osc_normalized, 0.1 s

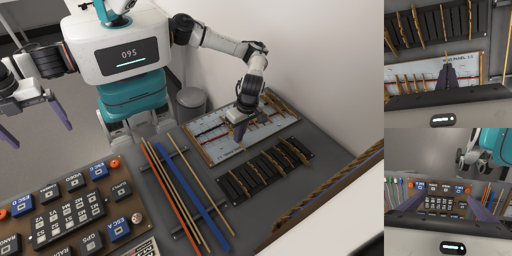R 270 -316 1052, 0 0 -100, 0 100 0, 128. L 447 281 871, 2 0 -100, 4 -100 0, 3. Base. Camera 799 -117 1535, -56 30 -77, 47 88 1

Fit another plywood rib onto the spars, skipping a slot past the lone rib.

[0.000, 0.000, 0.000, 0.000, 0.000, 0.000, -1.00, -0.145, -0.062, -0.004, 0.000, 0.000, 0.000, 1.00, 0.000, 0.000, 0.000]
